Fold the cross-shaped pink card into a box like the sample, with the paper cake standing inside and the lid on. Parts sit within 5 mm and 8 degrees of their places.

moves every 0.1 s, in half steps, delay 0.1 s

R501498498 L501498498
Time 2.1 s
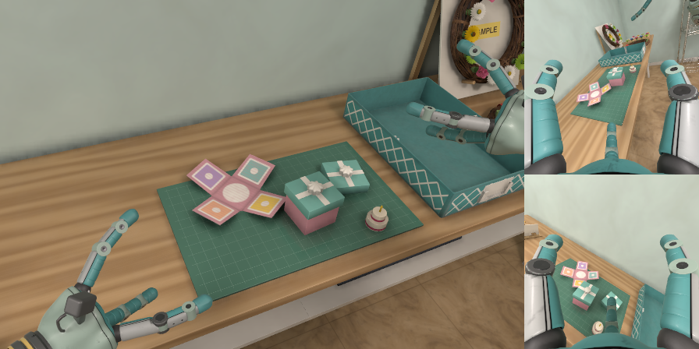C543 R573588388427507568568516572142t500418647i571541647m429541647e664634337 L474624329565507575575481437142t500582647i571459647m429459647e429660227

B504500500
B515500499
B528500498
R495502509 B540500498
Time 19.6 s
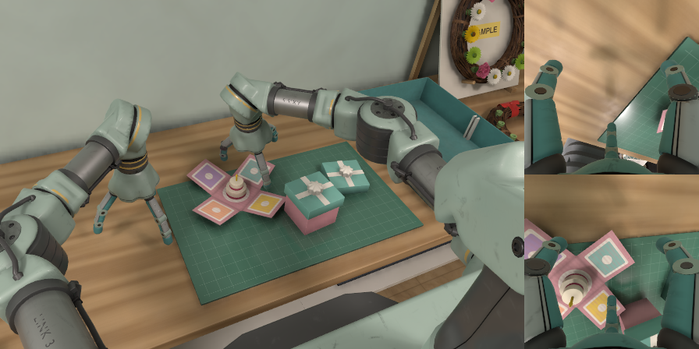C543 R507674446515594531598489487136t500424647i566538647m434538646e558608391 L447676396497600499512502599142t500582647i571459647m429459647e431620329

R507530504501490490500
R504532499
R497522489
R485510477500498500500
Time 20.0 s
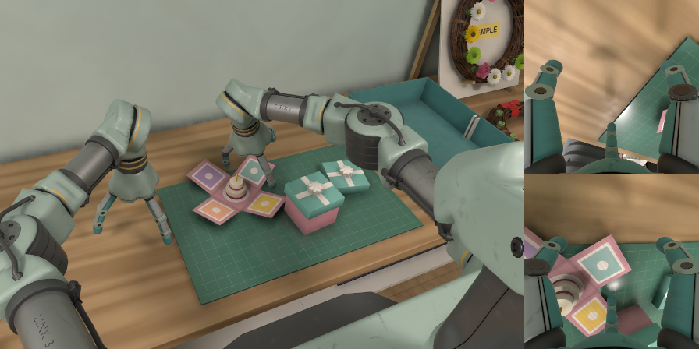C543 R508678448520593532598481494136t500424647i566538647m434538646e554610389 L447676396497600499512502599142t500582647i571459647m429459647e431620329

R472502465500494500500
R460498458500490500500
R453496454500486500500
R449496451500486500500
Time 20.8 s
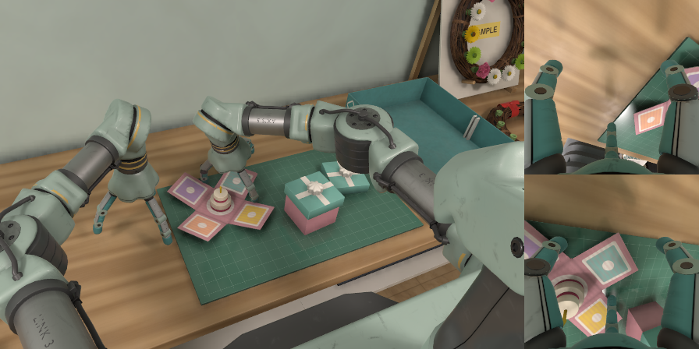C543 R495680436516593534598481506136t500424647i566538647m435538646e550610387 L447676396497600499512502599142t500582647i571459647m429459647e431620329

R478478473t500494500i505503500m494503500
R494460490m495502500
R515454500497508503500i502501500
R531462500494520507500
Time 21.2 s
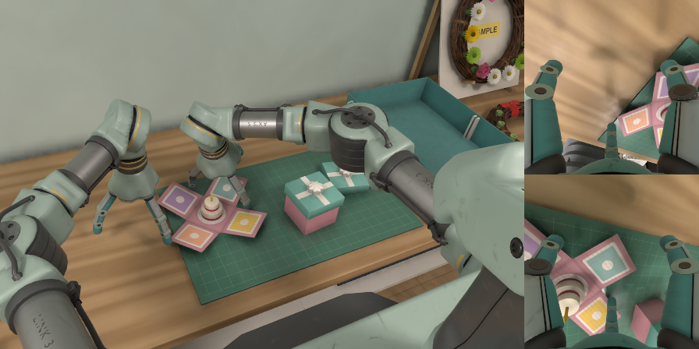C543 R490677431514593535598481511142t500419646i570541646m429541646e547608386 L447676396497600499512502599142t500582647i571459647m429459647e431620329

R544478498491532512500
R552492493488538513500e544510520
R556500493486542515500
R556504491486544515500
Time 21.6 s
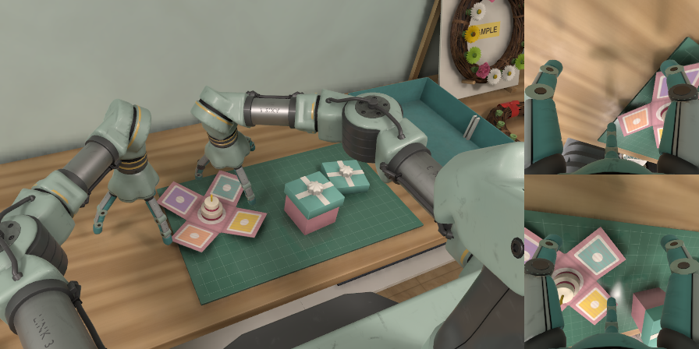C543 R496673430514595529599487497142t500418646i571541646m429541646e553605389 L447676396497600499512502599142t500582647i571459647m429459647e431620329

R558504491486544515500
R557504489486544515500
R558504491484544514500
R556504491484544514500
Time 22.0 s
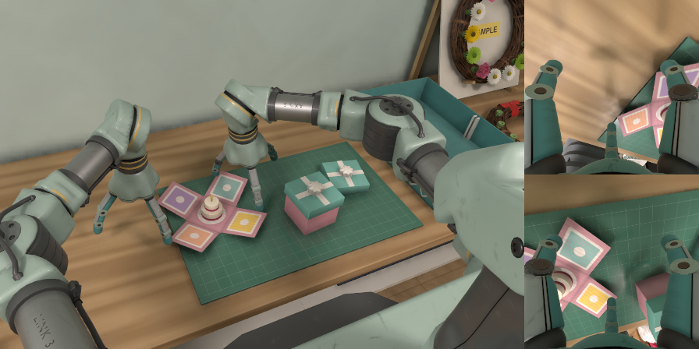C543 R505674429511598517596494473142t500418646i571541646m429541646e564607393 L447676396497600499512502599142t500582647i571459647m429459647e431621329

R556504491486544513500
R552504491486540513500
R544502491489534511500
R533502493492524508500
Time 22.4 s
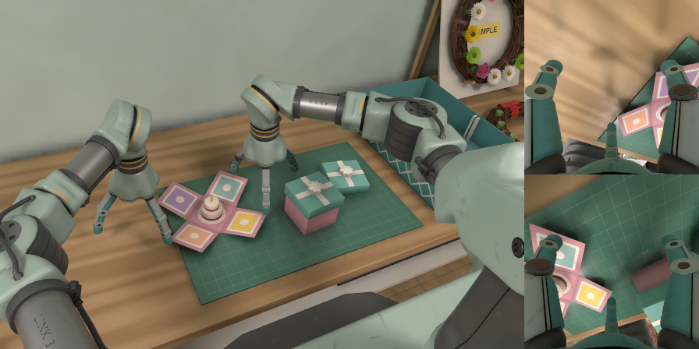C543 R513675428507599507588497452142t500418646i571541646m429541646e575610395 L447675396497600499512502599142t500582647i571459647m429459647e431621329

R520500495495514505500
hold
R503498497500502500500
hold
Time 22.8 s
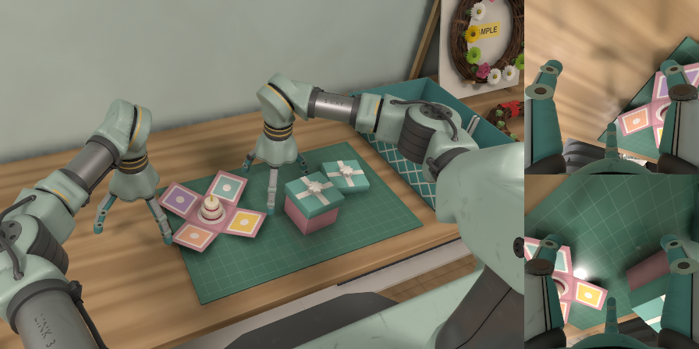C543 R518676427503600502580499441142t500418646i571541646m429541646e580612395 L447675396497600499512502599142t500582647i571459647m429459647e431621329

hold
R501496498
R501504496 L501504496
R503516497 L503516497
R505528495 L505528497499498502500
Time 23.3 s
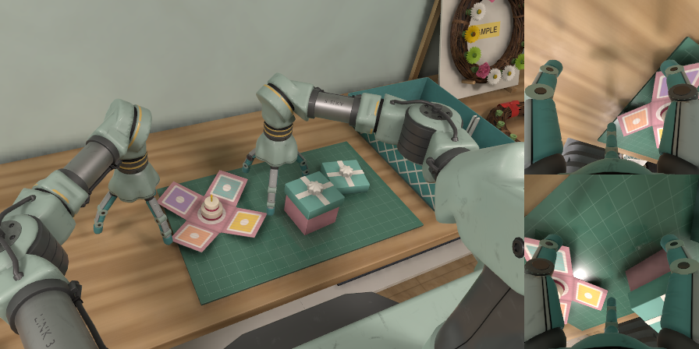C543 R518676427503600502580498440142t500418646i571541646m429541646e580612395 L447675396497600499512502599142t500582647i571459647m429459647e431621329

R505534497 L505536497
R501530496 L506530500
R495520495 L508520500
R489508493499500502500t500503501i496498502m504498502 L510508501501500496500t500498501i497502501m503502501
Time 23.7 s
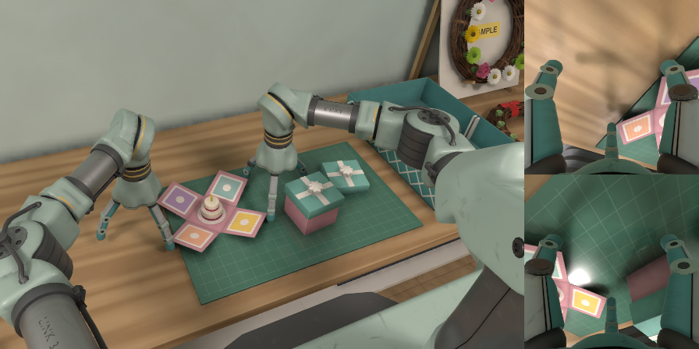C543 R519681427503600502580498440142t500418646i571541646m429541646e581615395 L448681396496600498511502599142t500582647i571459647m429459647e432624329

R489496493496500505500t500505501i494497502m506497502 L510496503504500493500t500496501i495503502m505503502
R491488493495500511500t500502501i498499501m502499501 L510488503505500489500t500497500i499501500m501501500
R493484494494500515500t500503501i497498501m504497501 L510484503506500487500t500497501i496502502m504502502
R492486492493500517500i498498501 L512486501506500485500t500498501i497502501m503503501
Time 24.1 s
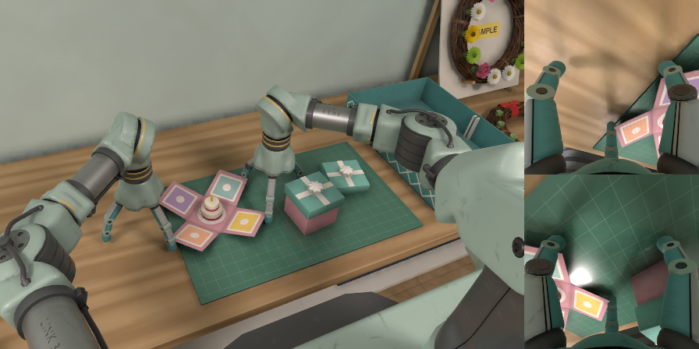C543 R517682426501600500580500440140t500421647i567539648m433540648e580616395 L449682397499600500511500599142t500579647i568461648m432460647e432625329

R489486493493500519500 L512486501507500481500m504503501
R488488492493500519500 L514488502509500482500
R488488492493500519500t500501500i498499500 L514488502509500482500t500499500
R488488492493500517500m500498500 L514488504507500483500i499500500
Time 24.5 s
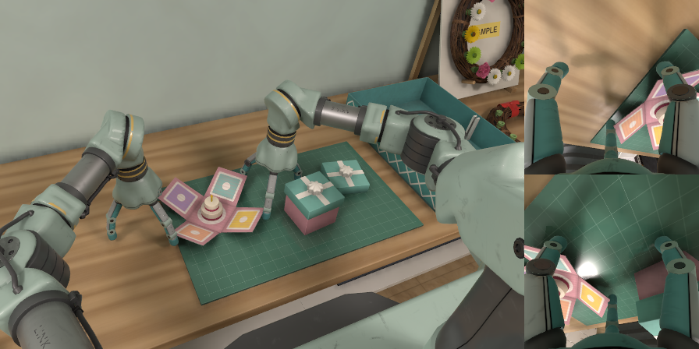C543 R515680425491599496580505440135t500423648i565537649m436539648e584618395 L451680398509600504511495599135t500577648i565463649m436461648e430626327

R489488493494500515500 L514488504507500483500
R488488492494500515500t500501500i499500500m501498501 L514490504506500485500t500499500i499501500m500501500
R488490492494500513500m501498500 L514492502506500487500i499501500m500501500
R488490492495502511500t500501500i499499500 L514490502505500489500t500499500
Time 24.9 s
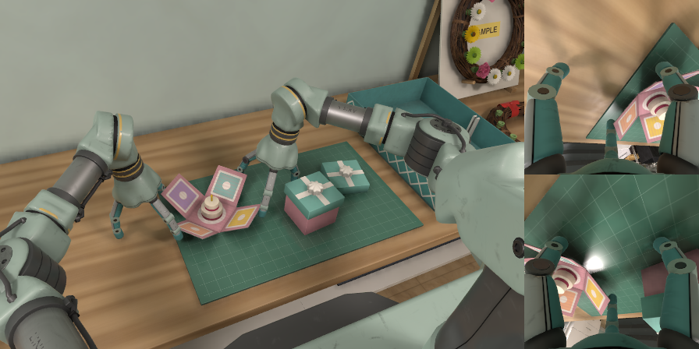C543 R513678424482598493579510440133t500424648i564536649m436538648e586619395 L453678399518598508510491599133t500576648i564463649m437462648e429628325

R489490493495502509500 L512490501505500491500t500499500i499500500m501502500
R489490493497502510500t500501500i499499500m500498500 L514490502505500491500
R489490493498500508500 L514492502t500499500
R488492491498498506500t500501500i499500500 L514492504502498494500t500499499i499501499
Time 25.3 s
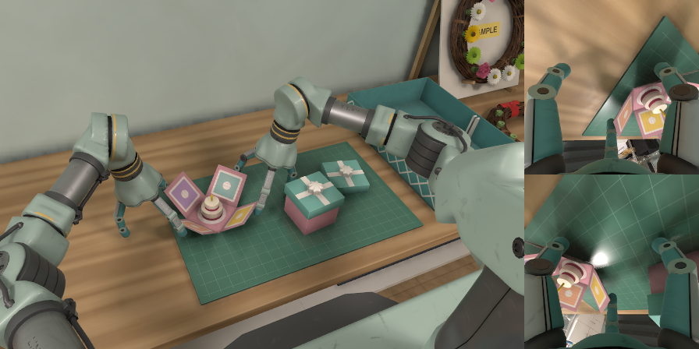C543 R511677423475596490578513439129t500426648i562536649m438537648e587621395 L456677400524596511509487599130t500574648i563464649m438464649e429630324

R488494491499496504500m501498500 L514492504501496496500
R488494491499494504500t500501499i499500499 L512494503501492496500t500499499i499501499m501501499
R488494491499492504500t500501499i499499499 L512494503503492497500t500498500i499501500
R488494491497490503500t500502499i499499499 L512494503503490497500i498501500m502501500
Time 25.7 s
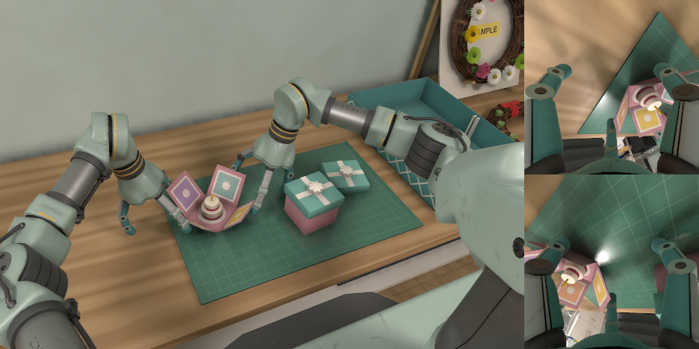C543 R509676422473596488578515440127t500427648i561535649m439536649e587621395 L458676401527596512507486599128t500573648i561465648m439464649e429630325

R488494491497490503500t500502500i498499500m501499500 L514494504503490497500t500497500i498501500m502501500
R490494491499488502500t500502500m502498499 L514494504501488498500i498501500
R490494491499488502500t500502500i498499500 L513494506501488498500t500498500i498501500m501502500
R490494491499488502500t500502500 L511494505501488498500t500498500i498501500m501502500
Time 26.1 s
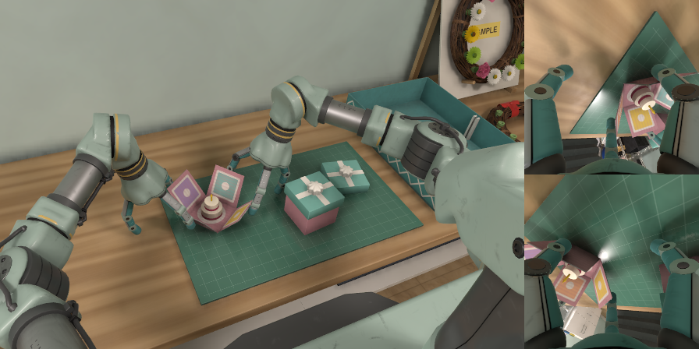C543 R506676421472595485582516445122t500429648i559534648m441535649e585621395 L460676402528595515500484599122t500570648i559466648m441465648e430632325

R488496491499488504500t500502500i498499500m501499500 L512496503503486497500m501502500
R488496491499488504500t500502500i498499500m501499500 L512498503503486497500t500498500i498501500m502501500
R488496491497486503500t500502500i498499500m502498500 L514498502503488497500t500498500i498501500m502501500
R488498491497486503500t500502500i498499500 L514498504503488497500
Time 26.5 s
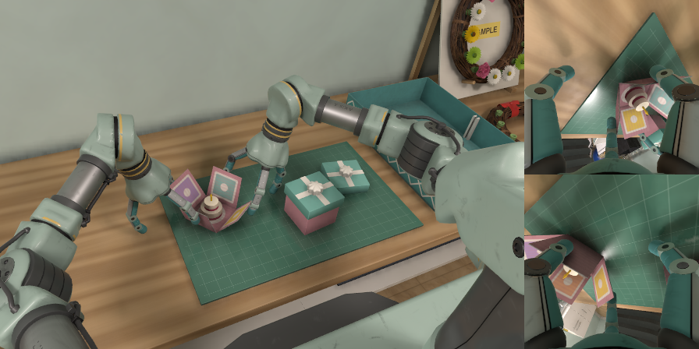C543 R505675420471594483585517451118t500432648i557533648m443534648e583621395 L462675403528594518492484598117t500568648i558467648m443467648e430633325

R488498492497488503500t500502500i498499500m502498500 L514498504503488497500t500498500i498501500m502501500
R488500492499490504500t500502500i498499500 L514500504503488497500
R488498492499490504500t500502500i498499500m502498500 L512498503503488497500t500498500i498501500m502502500
R489500493497490503500t500502500i498499500 L512498501503488497500i498501500
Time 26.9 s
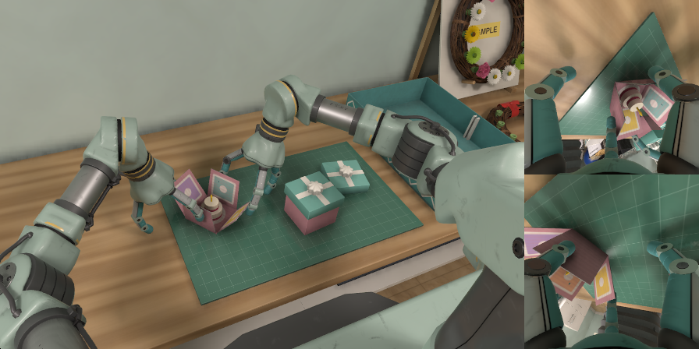C543 R502675419471593479588518457113t500435648i555532648m445532648e581621394 L464676404529593521485482597113t500566648i556468648m445467648e431635324

R491498493497490503500t500502500i498499500m502498500 L510498501503490497500t500498499
R491498493498488501500t500502500i498498500m502498500 L512500501502490499500t500498499i498501499m501501499
R491498493499488502500t500502500i497498500m502498500 L512500503502490499500i498501499m501501499
R492498492499488502500t500502500m502498500 L512500503503490497500t500497500i497501499m502502499
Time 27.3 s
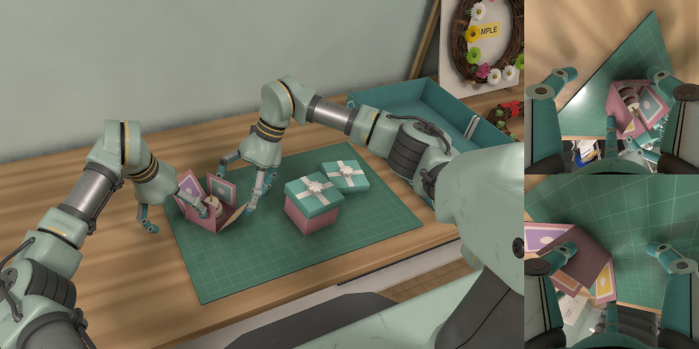C543 R501676418470592476591519462108t500437647i553531648m447531648e578621394 L465676405529593525479481596109t500563647i554469648m447469648e431637324

R493500494497486503500t500502499i497499499m502498499 L512498503503488497500t500496501i497502500m503502500
R493500494497484503500t500502499i498499499m503498499 L512498501503486497500t500496500i497502500m503502500
R491498493497484503500t500503500i498499500m503498500 L512498501503486497500t500496500i497502500m503502500
R491498493497486503500t500504500i497498500m503498500 L510500501503488497500t500496500i497502500m503502500
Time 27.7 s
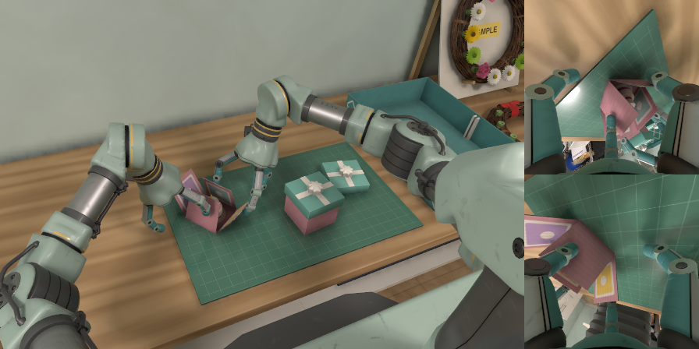C543 R499676417471592473593520468103t500439647i550529648m449530647e575620394 L467676406529592528473480594103t500561647i551471647m449470647e432639323

R493498494t500504500i497498500m503498500 L508500500i497502500m503502500
R497498495499506502500m503498500 L505498497502506499500t500496500i497502500m503502500
R502498499499524502500t500503500i497498500m503498500 L501496496500524500500t500496500i497502500m503502500
R506498500500538500500t500503500i497498500m503497500e531524500 L497496495500538500500t500496500i497502500m503502500
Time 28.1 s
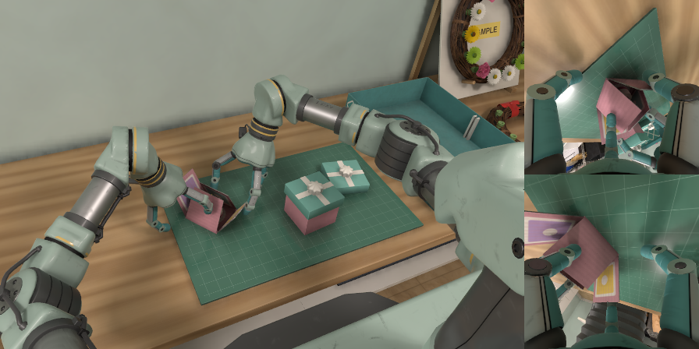C543 R498676417471591469594521474095t500444647i547527647m452528647e573620393 L469676406529591531468479592094t500557647i547473647m453472647e432641323

R506498502500544500500t500503500m503497500 L497496495500544500500t500496500i497502500m503502500
R504498501500546500500t500503500i497498499m504497500 L500498494500546500500t500497500i497502500m503502500
R502498501500546500500t500504500i497498499m504498500 L500498494500546500500t500496499i497502499m503503499
R502498501500546500500t500504500i496498500m504497500 L500498494500546500500t500496499i496502499m504503499
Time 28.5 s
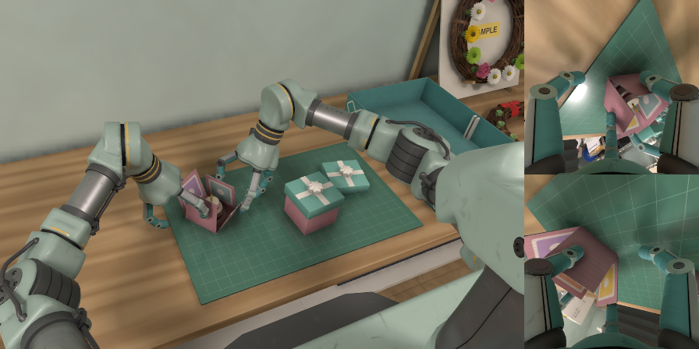C543 R498676417465591477586521453088t500447647i544525647m455526647e579624394 L468676406535591523490479597086t500552647i544475647m456474647e432637325

R500496500500546500500t500504500i496498500m504497500 L501496496500546500500t500495499i496502499m504503499
R500496500500548500500t500504500i496498500m504497500 L503496497500548500500t500495500i496502500m504503500
R498498499499548502500t500504500i496498500m505497500 L505496497502548501500t500495500i496502500m504502500
R496498499499548502500t500505499i496498499m505497499 L505498495502546501500t500496500i496502500m504502500
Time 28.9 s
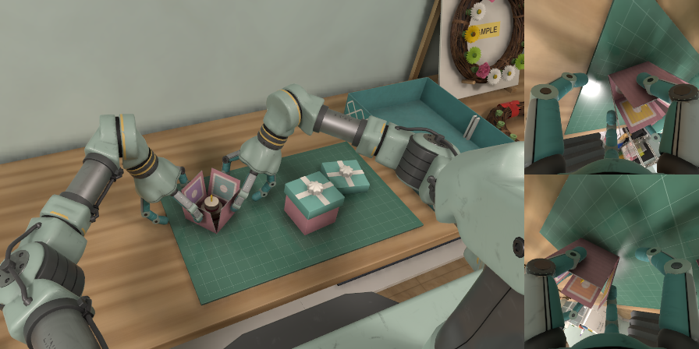C543 R498676418460591487570521432079t500452647i540523647m459524647e585627394 L468676405540591513516480597077t500548646i540477646m461477646e434632328

R494498498500546500500t500505499i496498499m505497499 L507496496500546500500t500496500i496502500m504502500
R495496496500540500500t500504499i496498499m504497499 L505496497500538500500t500496500i496502500m503502500
R497496497501526498500t500504500i496498500m503497500 L503496497500526500500t500496500i496502500m503502500
R504498499501508498500t500503500i497498500m503497500 L498498493501508502500t500496500m503502500
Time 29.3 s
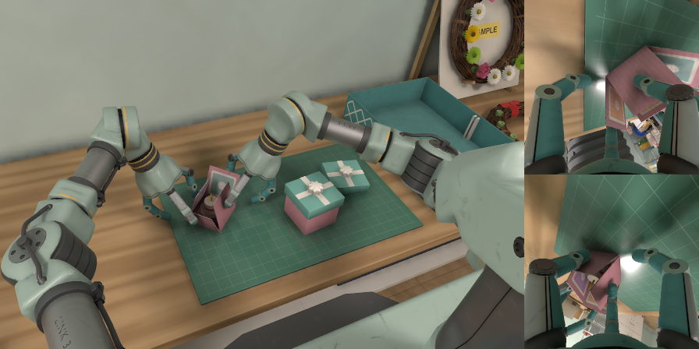C543 R497676419458591498550521416068t500457646i536521646m465522646e587629393 L469676405542591502541479589067t500543646i535480646m465479646e438627333

R508498500501488496500t500503500i497498500 L494498492501490502500t500496500i497502500m504502500
R512498503501476496500t500503500i497498500m503497500 L490498491499476504500t500496500i497502500m504502500
R512498503501472496500t500503500m503498500 L488498492499472504500t500496500i497502500m503502500
R512498501501472498500m502498500 L488498492499472504500t500498500
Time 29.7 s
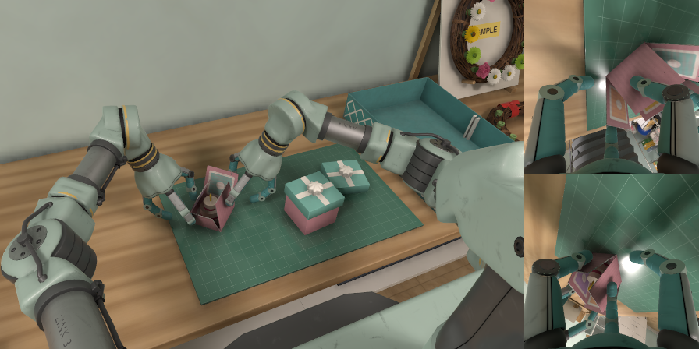C543 R498676419459591498549521415061t500460646i533519646m467520646e587629393 L469676404541591502542479588060t500539646i533481646m468481646e437627332

R513498499501474498500t500499500i501501500m499500500 L489498493501476504500t500501500i501499500m498500500
R512498501501478498500t500495501i506504501m494503501 L489498493499478502500t500506500i506496500m494497500
R512496501501480496500t500494501i507504501m493504501 L491498493499480502500t500507500i508496500m492496500e496518491
R510496501501482496500t500492501i508505501m492504501 L489498495499480502500t500507500i507496500m493496500e498516493
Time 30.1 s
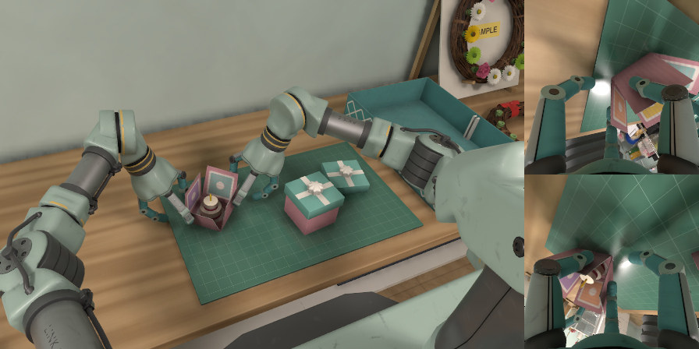C543 R500676419461592492562520424058t500462646i531518646m469519646e587627394 L467676404538592508528481594056t500537646i531482646m469482646e434629329

R510498501501482496500 L489498495499482504500t500506500i506497500m494497500
R510498501501484496500t500494500i506503500m494503500 L489498495499484504500t500506500i506496500m494496500
R510498501501486498500 L491498493499486504500
R512498501501488498500t500495500i505502500m495503500 L491498493499486502500t500505500i505497500m495497500
